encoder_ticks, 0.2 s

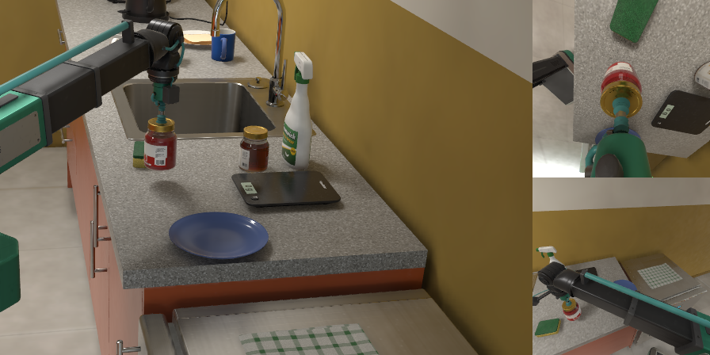R joints -93 97 137 160 0 -97 109, 5 771 148, 0 0 -100, 28 96 0, 0. Torso joints 658. Camera 1084 -751 831, -43 81 -40, 87 49 7
986,3150,137,160,2051,947,3292,0,658

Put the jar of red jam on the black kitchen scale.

1011,3154,141,163,2051,943,3290,0,658
